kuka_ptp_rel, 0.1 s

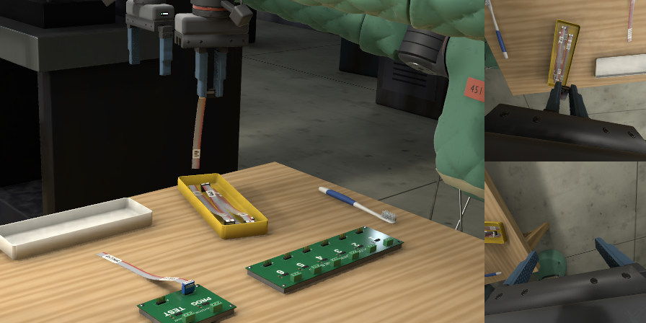R joints 116 63 -102 104 -76 98 -139, 729 -417 186, 0 0 -100, 0 -100 0, 110. L joints 109 16 -93 84 107 -94 141, 807 -90 210, 0 0 -100, 96 -28 0, 17. Torso joints 462. Camera 1549 973 511, -58 -75 -31, -80 60 4

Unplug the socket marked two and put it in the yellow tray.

L: PTP_REL {A1 -0.13, A2 0.07, A3 -0.04, A4 0.11, A5 -0.11, A6 0.10, A7 0.03}
L: GRIP(0.0)
